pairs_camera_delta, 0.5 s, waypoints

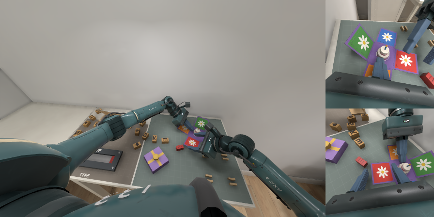R 153 160 533, -50 18 85, 53 -71 46, 66. L 167 117 628, 69 71 15, -46 58 -67, 0. Base. Camera 1333, 0 -76 -65

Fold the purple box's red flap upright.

R: position x=+6 y=+10 z=+16 rotation rx=+0.1 ry=+0.0 rz=+0.1 | L: position x=+0 y=+3 z=+2 rotation rx=+0.0 ry=-0.3 rz=+0.3 | base forward=+0 left=+0 turn_left=+0.0
